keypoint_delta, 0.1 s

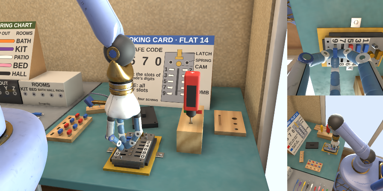R -68 375 621, -2 100 1, 69 1 72, 5, tips 0 -11 146, 10 6 146, -7 4 145. Base. Camera 1197, -1 36 93, 100 4 0

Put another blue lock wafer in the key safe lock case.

R497504500508501503501500496t500507496i492491494m505498498
